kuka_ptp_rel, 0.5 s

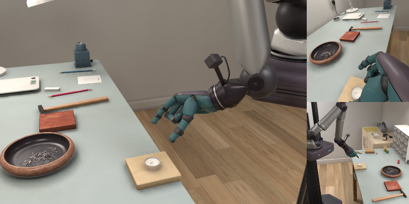R joints -54 49 24 134 69 -73 53, 303 302 133, 46 56 -69, 77 -64 0, 53, tips 15 0 125, 15 93 125, 6 44 74, -10 40 66, -21 39 59. Torso joints 714. Camera 55 882 481, 39 -82 -41, -90 -43 0

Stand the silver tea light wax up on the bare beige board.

PTP_REL {A1 -0.12, A2 -1.62, A3 0.92, A4 0.79, A5 1.27, A6 -0.13, A7 -0.39}
